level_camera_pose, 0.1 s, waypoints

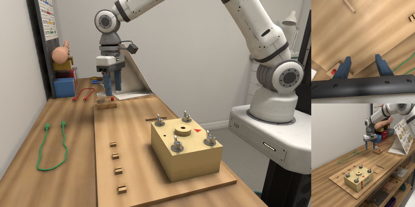R -150 203 681, 1 100 -1, -32 -1 -95, 56. Camera 328, 0 35 94, 100 0 0
R463551420501600499468499405056

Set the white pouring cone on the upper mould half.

R459551427501600499481500402056
